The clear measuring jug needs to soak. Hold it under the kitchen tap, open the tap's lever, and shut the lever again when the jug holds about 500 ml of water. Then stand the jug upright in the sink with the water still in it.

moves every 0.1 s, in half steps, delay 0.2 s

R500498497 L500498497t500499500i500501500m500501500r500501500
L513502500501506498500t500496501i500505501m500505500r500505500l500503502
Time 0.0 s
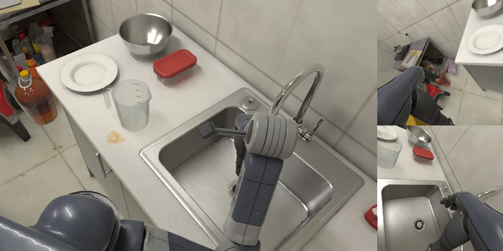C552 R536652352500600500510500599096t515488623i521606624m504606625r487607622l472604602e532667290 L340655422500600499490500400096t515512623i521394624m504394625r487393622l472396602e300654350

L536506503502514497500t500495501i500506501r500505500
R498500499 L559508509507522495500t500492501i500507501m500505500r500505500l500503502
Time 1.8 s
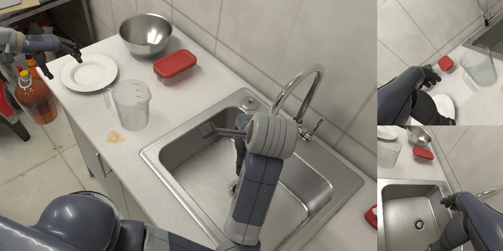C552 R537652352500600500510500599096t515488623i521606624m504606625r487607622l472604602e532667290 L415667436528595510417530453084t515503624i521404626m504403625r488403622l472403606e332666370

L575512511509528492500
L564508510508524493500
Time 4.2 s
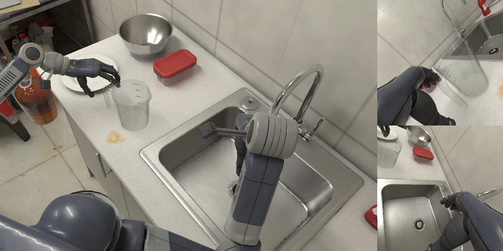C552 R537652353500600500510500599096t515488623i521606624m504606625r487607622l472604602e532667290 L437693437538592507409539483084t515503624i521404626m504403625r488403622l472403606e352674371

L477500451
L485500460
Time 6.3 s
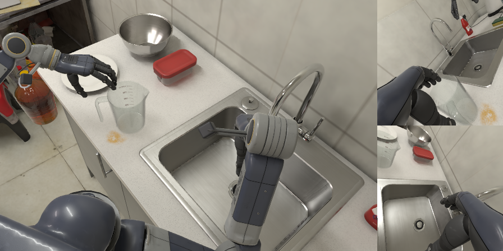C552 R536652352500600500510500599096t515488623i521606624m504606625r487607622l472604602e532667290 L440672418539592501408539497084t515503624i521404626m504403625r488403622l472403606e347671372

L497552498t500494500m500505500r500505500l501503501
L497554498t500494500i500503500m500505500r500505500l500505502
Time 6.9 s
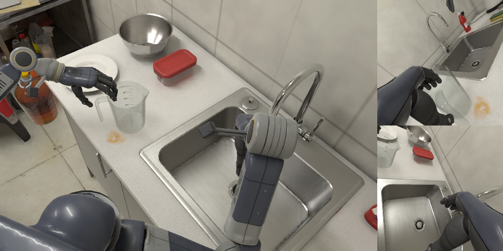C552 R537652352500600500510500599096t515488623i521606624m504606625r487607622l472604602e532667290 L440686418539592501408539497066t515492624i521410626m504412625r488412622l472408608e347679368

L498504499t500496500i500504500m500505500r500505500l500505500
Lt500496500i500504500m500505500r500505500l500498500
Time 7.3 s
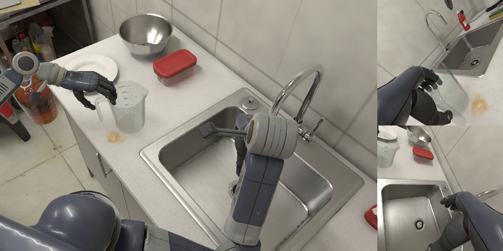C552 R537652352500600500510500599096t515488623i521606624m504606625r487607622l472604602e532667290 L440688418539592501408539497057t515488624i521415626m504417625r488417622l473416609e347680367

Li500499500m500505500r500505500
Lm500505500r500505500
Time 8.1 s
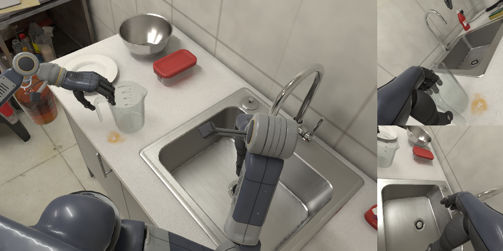C552 R537652352500600500510500599096t515488623i521606624m504606625r487607622l472604602e532667290 L440688418539592501408539497052t515489624i521416626m504429626r488424622l473413609e348680367

Lt503455485i500522496m500515494r500507499l500503501
Lt504454483i500523495m500519494
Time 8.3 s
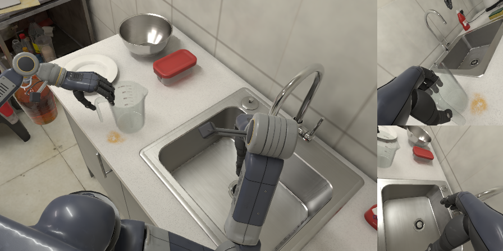C552 R537652352500600500510500600096t515488623i521606624m504606625r487607622l472604602e532667290 L440689418539592501408539497045t516484624i521420625m504427626r488425621l473413609e347680367

Lt503454483i500523495l500501500
Lr501507499
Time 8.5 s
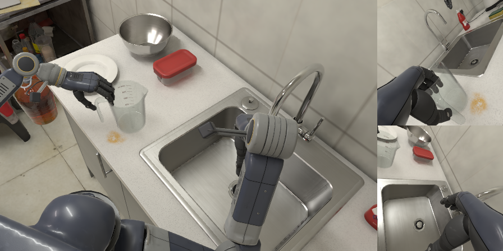C552 R537652353500600500510500600096t515488623i521606624m504606625r487607622l472604602e532667290 L440689418538592501408539497044t516484624i521421625m504428625r487426621l473414610e347680367

R500498497502502501500t500504501i500496501m500496500r500496500l500497502 L500496497t502454482
R508504496506508505500t500512501i500488501m500488500r500488500l500491505e497506485 L500488497
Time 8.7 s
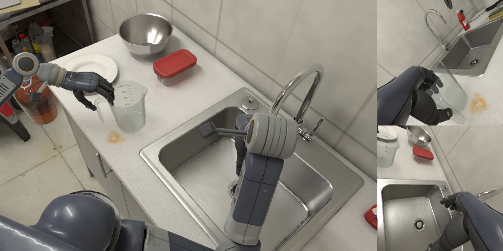C552 R537652352500600500510500600096t515488623i521606624m504606625r487607622l472604602e532667290 L440689418538592501408538497044t517484625i521422625m503429626r488427622l473415610e347680367

R518510494511516509500t500510501i500487501m500488500r500488500e492514468 L504478495
R525514491513522513500t500512500i500489500m500488500r500489500l501491504e488522470 L509464492e503480512
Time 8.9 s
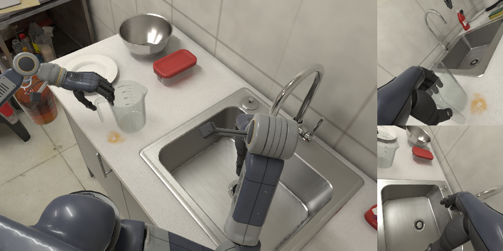C552 R538652353498600502513498599093t515493624i521600626m504601625r488601622l472601604e532668288 L440688418538592501408538497044t517484625i521422625m503429626r488427622l473415610e348680367

R529514492516526515500t500512500i500489500m500488500r500488500l501490503e483532479 L517456488e506476515
R531516494519528515500t500512500i500489500m500488500r500488500l501490502 L537464479500500497500e517484511
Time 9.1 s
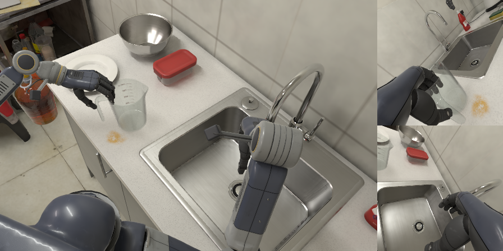C552 R540654352494600507521495598077t515500624i521591626m504593625r488593622l472595607e530670284 L442684417538592501408538497044t517484625i521422625m503429626r488427622l473415610e348678369

R532518495519528515500t500512500i500489500m500488500r500488500l500488501 L559476470501498496500e529492508
R534518496516528515500t500511500i500489500m500488500r500488500l500488500 L574488464e537498504
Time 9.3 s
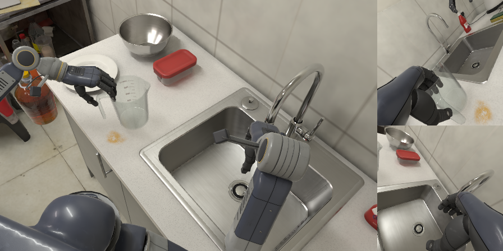C552 R544656352489598515532489594061t515508624i521584626m504585625r488585622l473587609e528674283 L446680415539592501408539497044t517484625i521421625m503429626r488427622l473415610e349676370

R536518500516528515500t500510500i500488500m500488500r500488500l500489500e478538508 L581498459502496497500e542500502
R544518512519528515500t500509500i500494500m500495500r500495500l500495500 L583504456501496496500e543500501
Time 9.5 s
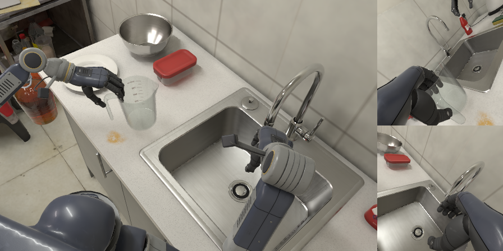C552 R547658352486597521540486591051t515514624i521579626m504580625r488580622l473581609e527676282 L452679412540592502408540496044t517484625i521422625m503429626r488427622l473415610e351675370

R553518524519528515500t500503500i500495500m500495500r500495500l500496500 L582504458501496496500
R556518532516528515500t500503500l500497500 L581504459502496494500t501454482l500501500
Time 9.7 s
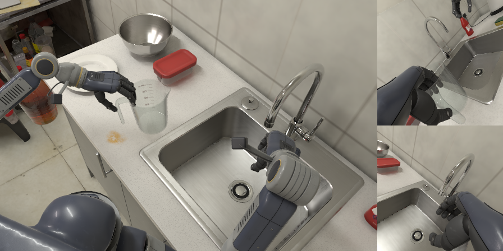C552 R551660353482594529550483585037t515520625i521572626m504572625r488572622l473574609e524680283 L461680408540592503409540495044t517484625i521422625m503429626r488427622l473415610e356675371

R558518536516528515500t500502499i500497499m500499499 L584504459
R558518536519528515500t501511498i500493499m500497499 L584504459501496496500
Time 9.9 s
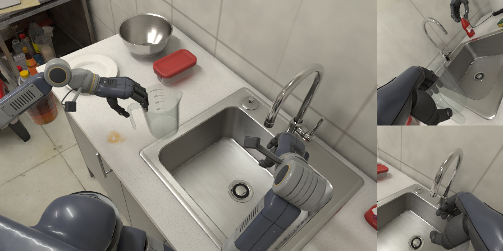C552 R559662358480590539562481576032t515522625i521569626m504570625r488570622l473572609e522684285 L473681403542591504409542494044t517484625i521422625m503429626r488427622l473415610e364675371

R558518536519528515500t500502500i500498500m500499500 L582500458
R558516536517528514500t500507499i500497499m500497500 L580502457502496497500e556484494
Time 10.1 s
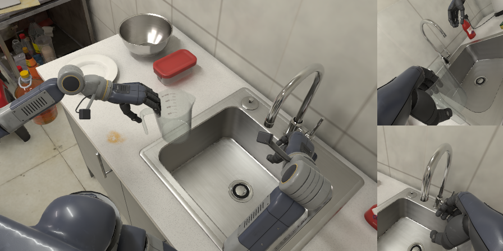C552 R564664361479587545569481570029t515524624i521568625m504569625r488569622l473571609e522685287 L481681399542591504410542493044t516484625i521422625m503429626r488427622l473415610e367675370

R558516536517528514500t499496501i500504500m500501500 L582502458504496495500e559482490
R557518535519528515500m500501500 L582502458502496494500e565484485
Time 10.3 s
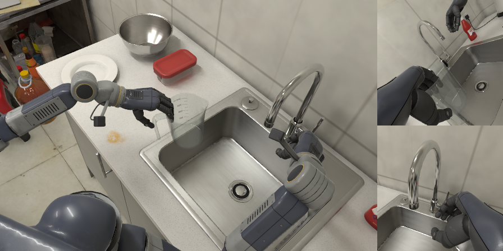C552 R571666366479582553577481561023t515528624i521565625m504568625r488569622l473571609e521686289 L490682395543590504410543492044t516484625i521422625m503429626r488427622l473415610e374674370

R558518536519528515500 L582504458e566482481
R558518536517528514500 L584502459501496496500
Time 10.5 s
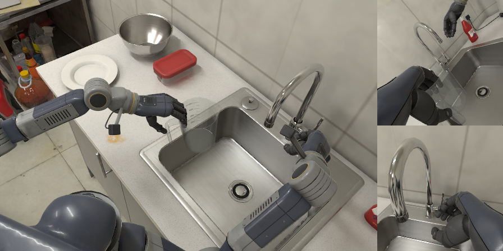C552 R578668370480577560584482551024t515528624i521566625m504568625r488569622l473571609e520687292 L500682391544590506411544491044t516484625i521422625m503429626r488427622l473415610e380671369

R557516538517528514500 L584502459502496494500t500454482m502518493r500507498
R557516538518530516500 L582502458504496495500
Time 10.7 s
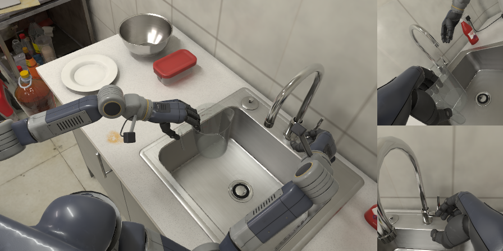C552 R585670374482572567590485541028t515526624i521568625m504568625r488569622l473571609e520688295 L509683386544589506411545490044t516484625i521422625m503429626r488427622l473415610e387669367

R557516538518530516500 L578502460502496497500
R557516538519528515500 L573500463501496496500
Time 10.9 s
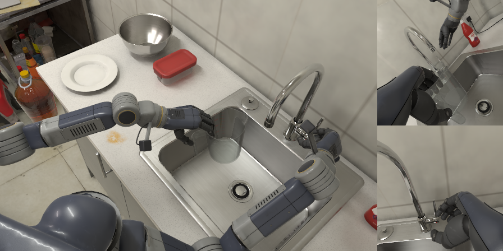C552 R592672379485566573595488530028t515525624i521568625m504568625r488569622l473571609e520687298 L519684382545589507412546489044t516484625i521422625m504429626r488427622l473415610e395667363

R554516538517528514500 L563500469
R544520545514524511500e507484533 L546500475502498497500
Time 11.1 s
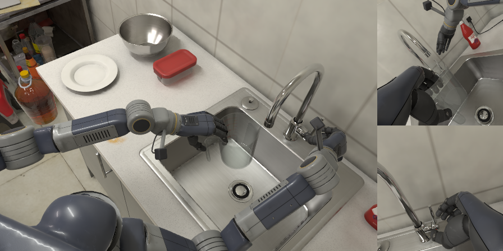C552 R599674383489560579598493519028t515525624i521568625m504568625r488569622l473571609e520687301 L528684377546589508412546488044t515484625i521422625m505429626r488427621l473415610e403664359

R531522550511518509500e505482532 L528498484502498497500
R517522546506512505500 L511498493
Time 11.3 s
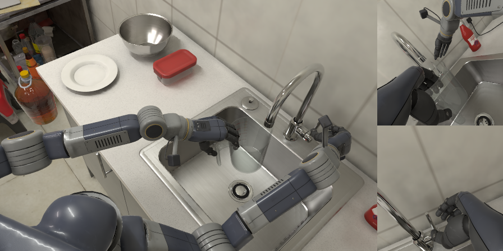C552 R605677388494555583600497509028t515525624i521568625m504568625r488569622l473571609e521685305 L535685374546588508413547487044t515484625i521422625m505429626r488427621l473415610e411661353

R502518540
R495512529
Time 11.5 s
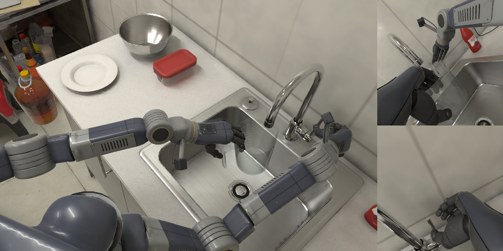C552 R609680394497552585600500503028t515525624i521568625m504568625r488569622l473571609e522683309 L538685373547588509413548487044t515484625i521422625m505429626r488427621l473415610e414659350

R495508519 L495496496
hold
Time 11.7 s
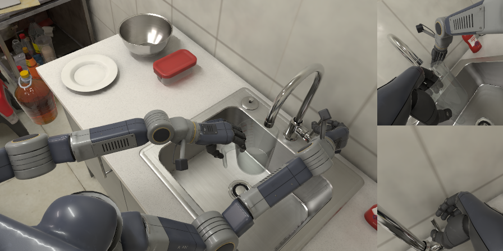C552 R609682398498552586600501502028t515525624i521568625m504568625r488569622l473571609e521683311 L538685373547588509413548487044t515484625i521422625m505429626r488427621l473415610e415659349

hold
R497496498
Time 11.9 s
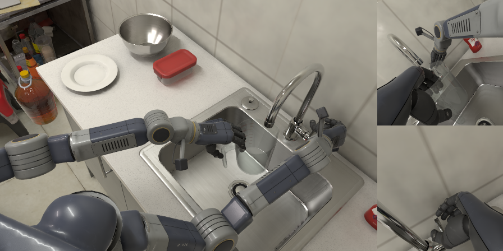C552 R609683400498552586600500502028t515525624i521568625m504568625r488569622l473571609e521682313 L538685373547588509413548487044t515484625i521422625m505429626r488427621l473415610e415659349

hold
hold
hold
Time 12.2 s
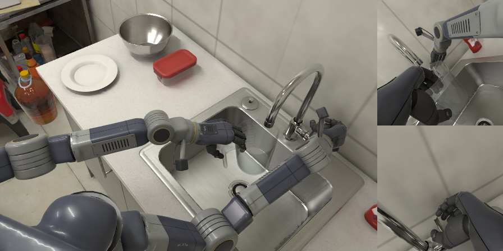C552 R609683400498552586600500502028t515525624i521568625m504568625r488569622l473571609e521682313 L538685373547588509413548487044t515484625i521422625m505429626r488427621l473415610e415659349

R494496498
R492494497 L494496495
R495494496
L494496498
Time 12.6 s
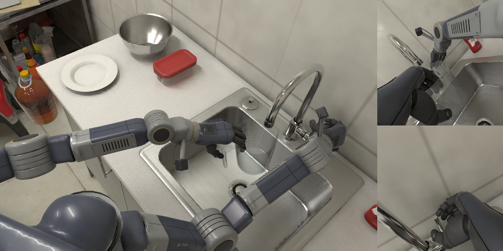C552 R609683400498552586600500502028t515525624i521568625m504568625r488569622l473571609e521682313 L538685373547588509413548487044t515484625i521422625m505429626r488427621l473415610e415659349

hold
Lt501453482i499520496r500506499
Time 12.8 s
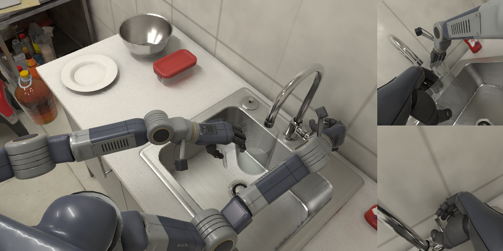C552 R609683400498552586600500502028t515525624i521568625m504568625r488569622l473571609e521682313 L538685373547588509413548487044t515484625i521422625m505429626r488427621l473415610e415659349

Rt500505500i500496500m500496500r500495500l500495500
hold
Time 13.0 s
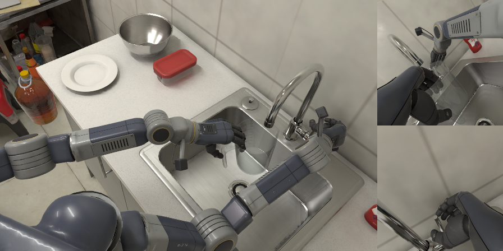C552 R609683400498552586600500502028t515525624i521568625m504568625r488569622l473571609e521682313 L538685373547588509413548487044t515484625i521422625m505429626r488427621l473415610e415659349

Rt500505500m500496500r500494500l500495500
Rt500504500i500496500m500496500r500494500l500495500
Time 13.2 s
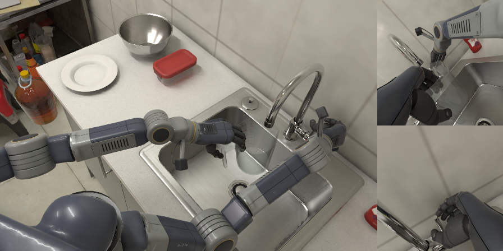C552 R609683400498552586600500502024t515527624i521566625m504567625r488566622l473568609e521682313 L538685373547588509413548487044t515484625i520422625m505429626r488426621l473415610e415659349

Rt500504500m500496500r500494500l500495500
Rt500504500i500496500m500496500r500494500l500494500
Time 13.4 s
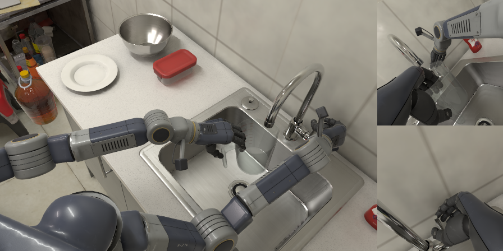C552 R609683400498552586600500502019t515530624i521565625m504564625r488563622l473566609e521682313 L538685373547588509413548487044t515484625i520422625m505429626r488426622l473415610e415659349

Rt500504500i500496500m500496500r500494500l500494500
Rt500504500i500496500m500496500r500494500l500494500
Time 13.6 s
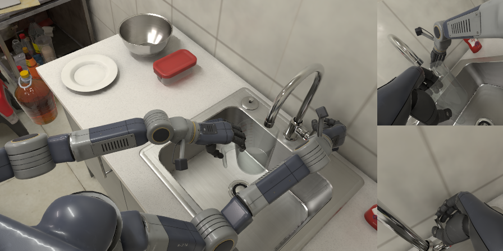C552 R609683400498552586600500502014t515533624i521562625m504561625r488559622l472562609e521682313 L538685373547588509413548487044t515484625i520422625m505429626r488426622l473415610e415659349

Rt500505500i500500501m500501500r500495500l500494500
Rt500505500i500501500m500501500
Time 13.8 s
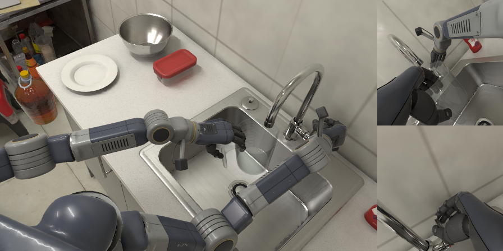C552 R609683400498552586600500502009t515536624i521560625m504559625r487554622l472557609e521682313 L538685373547588509413548487044t515484625i520422625m505429626r488426622l473415610e415659349

Rt501506498i500496499m500498499r500501500l501500500
Rt502515494i499490496m500494498l500502500
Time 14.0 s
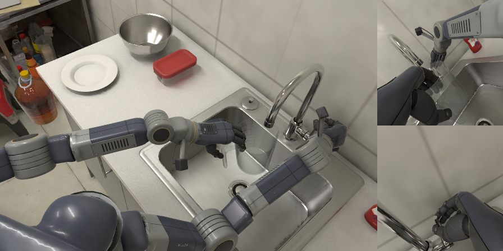C552 R609683400498552586600500502009t515537625i521560626m504560625r487552622l472554610e521682313 L538685373547588509413548487044t515484625i520422625m505429626r488426622l473415610e415659349

R497498498t503523490i499485495m500491497
Rt503523490i499486495
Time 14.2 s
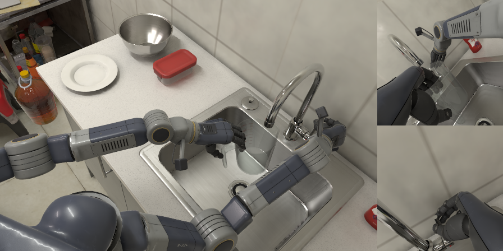C552 R608683400498552586600500502007t515538624i521560626m504560625r487552622l473554610e521682313 L538685373547588509413548487044t515484625i520422625m505429626r488426622l473415610e415659349

Ri499486495m501492497
Rr500499500l500499500
R495496496501500498500
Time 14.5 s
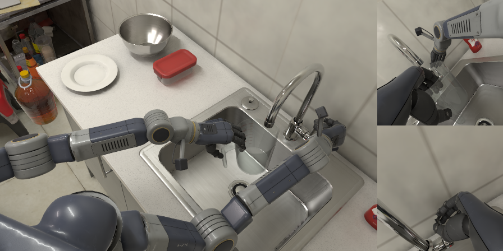C552 R608683400498552586600500502005t515539624i521559625m504559625r487554622l472556610e521682313 L538685373547588509413548487044t515484625i520422625m505429626r488426622l473415610e415659349

hold
hold
R495496496
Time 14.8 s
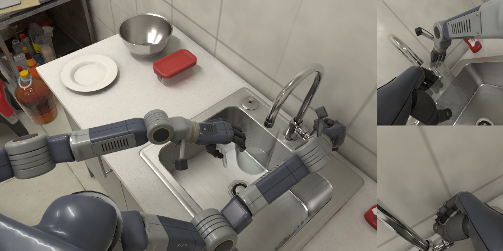C552 R608683400498552586600500502005t515539624i520559625m504559625r487553622l472555610e521683313 L538685373547588509413548487044t515484625i520422625m505429626r488426622l473415610e415659349

hold
R494496495
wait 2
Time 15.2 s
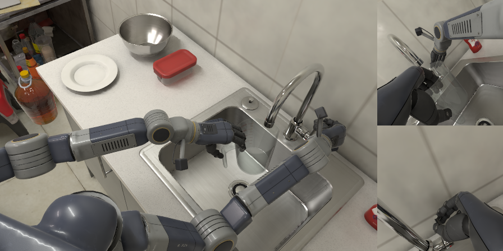C552 R608683400499551586600500502005t515540624i520559626m504559625r487553622l472555610e521683313 L538685373547588509413548487044t515484625i520422625m505429626r488426622l473415610e415659349

R491498493501500498500
R484498485502500497500
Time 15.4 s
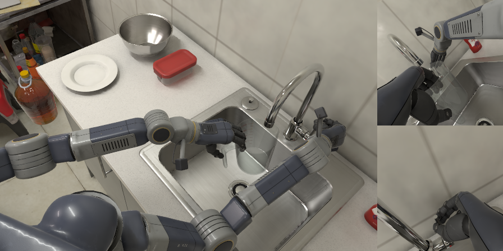C552 R608683400499551586600500502005t515540624i520559626m504559625r487553622l472555610e521683313 L538685373547588509413548487044t515484625i520422625m505429626r488426622l473415610e415659349

R475502477504500495500t502521491i500485494m500490496
R467506471508500493500
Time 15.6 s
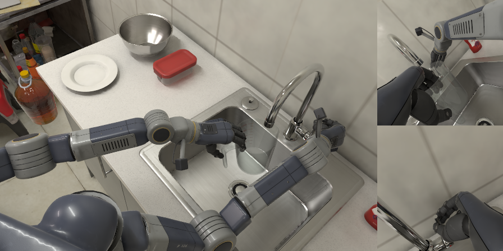C552 R608683399499551586600499502005t515540624i520560626m504560626r487553622l472555610e520684312 L538685373547588509413548487044t515484625i520422625m505429626r488426622l473415610e415659349

R462512467509500492500 Li501520497r501507499l499501500
R465514470506500492500
